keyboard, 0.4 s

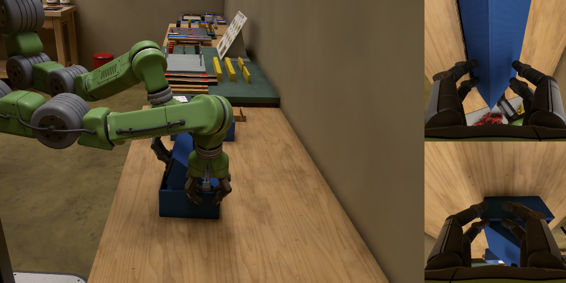R 9 514 804, 1 95 31, -100 1 1, 22, tips 18 -19 147, 18 19 146, -18 18 146, -18 -19 147. L -63 452 905, 32 95 -1, 95 -32 -2, 59, tips 18 37 146, 18 -39 146, -18 -39 147, -18 37 147. Base. Camera 603, 2 42 91, 100 -4 0

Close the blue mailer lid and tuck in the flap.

R> ring 0 -1 0 L> a10 f26 l3 x2 index 0 1 0 middle 0 0 1
